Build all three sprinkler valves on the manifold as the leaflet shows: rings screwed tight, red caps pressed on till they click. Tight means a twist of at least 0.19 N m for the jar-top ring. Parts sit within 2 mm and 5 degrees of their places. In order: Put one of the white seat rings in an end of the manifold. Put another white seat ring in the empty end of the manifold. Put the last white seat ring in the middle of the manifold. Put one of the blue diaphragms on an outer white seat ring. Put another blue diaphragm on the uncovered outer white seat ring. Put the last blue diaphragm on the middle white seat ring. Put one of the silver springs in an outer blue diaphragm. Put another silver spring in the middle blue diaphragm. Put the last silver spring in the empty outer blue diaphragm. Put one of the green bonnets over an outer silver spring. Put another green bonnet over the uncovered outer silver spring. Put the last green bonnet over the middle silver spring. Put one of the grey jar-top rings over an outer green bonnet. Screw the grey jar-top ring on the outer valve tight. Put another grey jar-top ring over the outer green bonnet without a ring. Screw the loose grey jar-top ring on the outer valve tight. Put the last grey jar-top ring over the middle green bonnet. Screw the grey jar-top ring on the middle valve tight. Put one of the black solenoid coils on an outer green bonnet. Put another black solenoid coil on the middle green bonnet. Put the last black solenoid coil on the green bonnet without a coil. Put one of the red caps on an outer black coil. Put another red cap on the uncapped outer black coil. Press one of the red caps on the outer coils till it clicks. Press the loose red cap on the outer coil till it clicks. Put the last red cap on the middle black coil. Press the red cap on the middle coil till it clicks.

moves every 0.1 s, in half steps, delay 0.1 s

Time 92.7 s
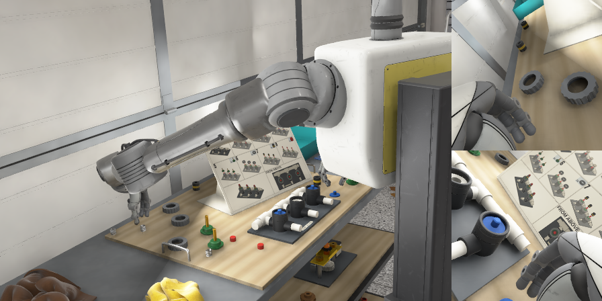C517 R584668669500600500403501525027t515529634i526573636m507573636r489543571e678612611 L420668624500600500476500403039t514477634i526422635m506421635r489457571e445591523

hold
L503496499
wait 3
R503510499t500503500i500496500m500496500
R503522499t501504500i500494500m500494500
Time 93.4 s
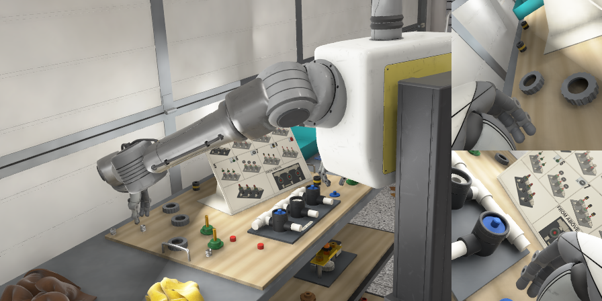C517 R584668669500600500403501525027t515529634i526573636m507573636r489543571e678612611 L420667624500600500477500403039t514477634i526422635m506421635r489457571e445591523

R503530499i500494500
R501530498t501504501i500494500m500494500
R501524498i500494500m500494500
R501514498t501504500i500494500m500494500
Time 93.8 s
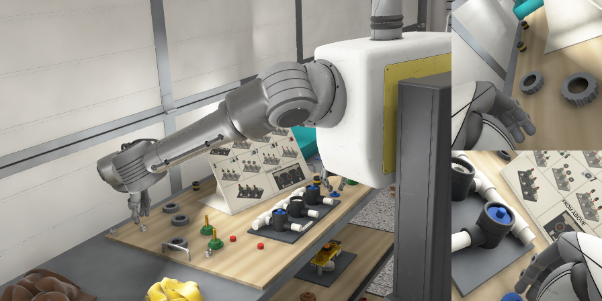C517 R585673670501600500403501525017t516533634i526566636m507566636r489543571e677614610 L420667624500600500477500403039t514477634i526422635m506421635r489457571e445591523

R501506498t501506500i500493500m500494500
Rt501506500i500493500m500494500
Rt501505500m500494500
Rt500505498i499497498m500498498r500500499
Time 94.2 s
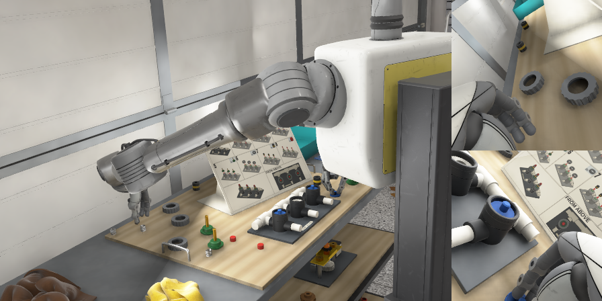C517 R585676670500600500403501525005t516538635i526559637m507559636r489543571e676614610 L420667624500600500477500403039t514477634i526422635m506421635r489457571e445591523

Rt501509497i498496498m500497497r500500497
Rt501509496
Rt501508497r500500497
Rt500507497i499496498r500500497
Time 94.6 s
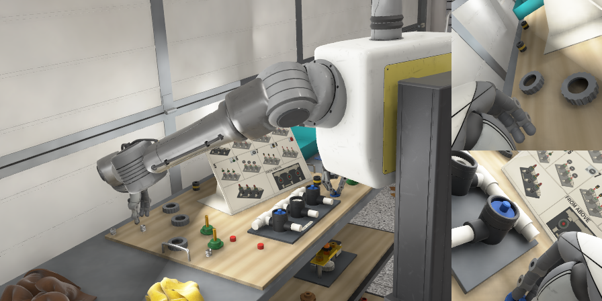C517 R585676670501600500403501525003t517539635i526558636m507559635r489543569e676614610 L420668624500600500477500403039t514477634i526422635m506421635r489457571e445591523

hold
R501496498t500507498r500500497
R501486498502498501500
R501474498t500507498r500501497
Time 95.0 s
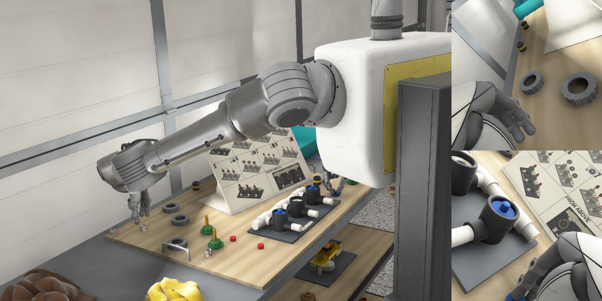C517 R585675670500600500403501525003t517539634i525558636m507559635r489543566e676614610 L420667624500600500477500403039t514477634i526422635m506421635r489457571e445591523

R498460495500494500500
R493450491500492500500
R485448485500490500500t500507498r500501498
R478448480498488499500t500507498
